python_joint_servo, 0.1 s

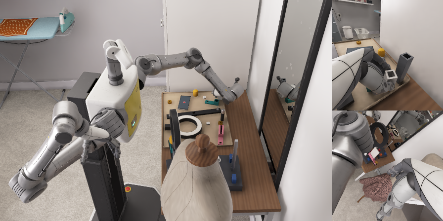R joints 125 146 -66 125 -46 113 158, 130 -426 571, -3 -23 -97, 76 63 -17, 104, tips 9 -10 133, 25 112 135, 7 113 135, -11 113 131. L joints 51 63 -87 73 71 -100 -142, 493 671 65, 3 64 -77, 100 -4 0, 22, tips 15 -30 134, 26 -69 136, 7 -69 135, -11 -43 66. Torso joints 794. Base. Camera 588 -1190 1515, -19 73 -65, 98 22 -4
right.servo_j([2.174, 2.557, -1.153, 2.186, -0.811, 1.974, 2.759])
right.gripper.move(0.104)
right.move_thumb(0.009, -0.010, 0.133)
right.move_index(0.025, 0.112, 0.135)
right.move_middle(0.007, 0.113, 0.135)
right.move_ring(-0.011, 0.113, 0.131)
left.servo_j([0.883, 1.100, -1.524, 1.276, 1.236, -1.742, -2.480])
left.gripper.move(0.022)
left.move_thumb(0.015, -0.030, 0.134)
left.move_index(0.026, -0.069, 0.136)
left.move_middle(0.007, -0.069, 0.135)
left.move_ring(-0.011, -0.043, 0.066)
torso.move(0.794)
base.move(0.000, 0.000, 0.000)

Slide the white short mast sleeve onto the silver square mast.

right.servo_j([2.175, 2.558, -1.153, 2.185, -0.811, 1.974, 2.758])
left.servo_j([0.911, 1.163, -1.512, 1.419, 1.230, -1.795, -2.449])
left.gripper.move(0.008)
left.move_thumb(0.017, -0.049, 0.128)
left.move_index(0.024, -0.058, 0.133)
left.move_middle(0.006, -0.061, 0.132)
left.move_ring(-0.011, -0.044, 0.063)
